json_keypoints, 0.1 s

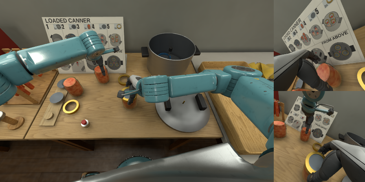R 428 -40 899, 6 33 -94, 99 -16 1, 73, tips 15 1 124, 24 88 126, 6 89 126. L 624 88 902, 0 0 -100, -92 -38 0, 87, tips 15 5 125, 24 -98 125, 6 -98 125. Base. Camera 150 -15 1321, 56 -12 -82, -21 -98 0
{"right": {"points": [421.3, -79.4, 1012.4, 382.7, -32.6, 899.0, 474.3, -47.2, 899.7], "thumb": [15.0, 1.0, 124.4], "index": [24.1, 88.3, 125.7], "middle": [6.2, 89.1, 125.5]}, "left": {"points": [623.9, 87.8, 1022.2, 574.4, 67.0, 902.1, 673.6, 108.1, 902.2], "thumb": [15.0, 4.6, 124.6], "index": [23.7, -97.9, 125.5], "middle": [6.4, -97.6, 125.4]}, "base": [0.0, 0.0, 0.000]}

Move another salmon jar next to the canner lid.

{"right": {"points": [421.7, -79.5, 1012.6, 391.6, -34.0, 899.2, 466.2, -45.9, 899.9], "thumb": [15.6, 19.3, 124.4], "index": [23.1, 83.0, 125.7], "middle": [6.3, 81.0, 124.6]}, "left": {"points": [623.6, 87.7, 1015.9, 574.3, 67.2, 895.8, 673.6, 108.0, 896.1], "thumb": [15.3, 4.9, 124.7], "index": [23.8, -98.4, 125.5], "middle": [6.4, -97.4, 125.5]}, "base": [0.0, 0.1, 0.000]}
